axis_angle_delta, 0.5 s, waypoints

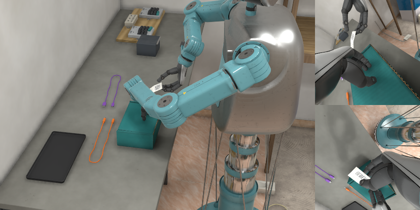R 365 -167 984, 90 8 -43, -43 7 -90, 18, tips 15 30 125, 21 64 126, 4 64 126. L 422 -23 912, 0 0 -100, 13 99 0, 30, tips 15 -24 124, 21 -69 126, 4 -69 125. Base. Camera 236 1610 2026, 7 -84 -54, -100 -9 1

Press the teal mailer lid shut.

right gripper: 1.8; thumb: 0.0 0.0 0.0; index: 0.0 -0.1 0.0; middle: 0.0 0.0 0.0
left position: -0.1 0.0 -0.8; rotation: -0.29 0.92 -0.25 0.2; gripper: 3.0; thumb: 0.0 0.1 0.0; index: 0.0 0.0 0.0; middle: 0.0 0.0 0.0
